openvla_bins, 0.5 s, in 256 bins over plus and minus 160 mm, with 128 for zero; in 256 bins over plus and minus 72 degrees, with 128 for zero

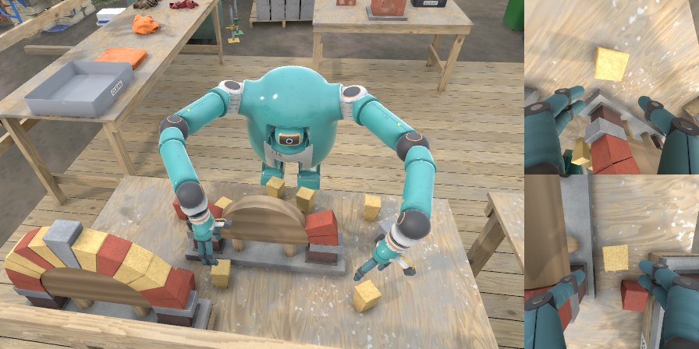R -144 226 1035, 18 74 65, -10 67 -73, 76, tips 0 -47 146, 12 46 147, -12 46 147. L 307 276 978, -24 67 71, -81 26 -52, 76, tips 0 47 145, 12 -46 146, -12 -46 146. Base. Camera 1795, -4 -73 -68

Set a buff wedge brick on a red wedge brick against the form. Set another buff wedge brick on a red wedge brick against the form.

136 164 152 130 119 136 155 128 128 128 128 128 128 128 128 128 133 164 138 121 156 119 154 128 128 128 128 128 128 128 128 128 128 128 128
